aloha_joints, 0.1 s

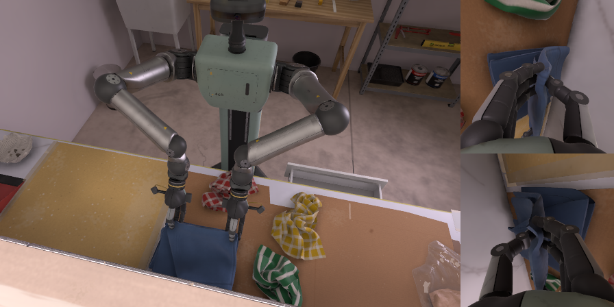R joints 111 25 -122 107 -57 -25 -10, 642 -119 980, 60 -1 -80, -80 1 -60, 6, tips 0 -10 144, 23 1 144, 0 13 147, -23 6 146. L joints 113 23 -124 108 -55 -24 -9, 639 105 983, 60 -1 -80, 80 -1 60, 6, tips 0 19 144, 23 2 145, 0 -5 148, -23 -2 145. Torso joints 744. Base. Camera 1030 170 1979, -60 -12 -79, -20 98 1
[1.977, 0.395, -2.162, 1.881, -0.959, -0.411, -0.160, 0.04, 0.000, 0.019, 0.144, 0.023, 0.002, 0.145, 0.000, -0.005, 0.148, -0.023, -0.002, 0.145, 1.938, 0.437, -2.121, 1.872, -0.997, -0.435, -0.175, 0.04, 0.000, -0.010, 0.144, 0.023, 0.001, 0.144, 0.000, 0.013, 0.147, -0.023, 0.006, 0.146, 0.744, 0.000, 0.000, 0.000]

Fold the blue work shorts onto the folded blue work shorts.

[1.948, 0.398, -2.178, 1.930, -0.953, -0.493, -0.125, 0.00, 0.000, -0.005, 0.133, 0.023, 0.012, 0.139, 0.000, 0.012, 0.140, -0.023, 0.009, 0.140, 1.912, 0.441, -2.138, 1.922, -0.992, -0.509, -0.142, 0.00, 0.000, 0.011, 0.132, 0.023, -0.006, 0.141, 0.000, -0.001, 0.141, -0.023, -0.004, 0.140, 0.744, 0.000, 0.000, 0.000]
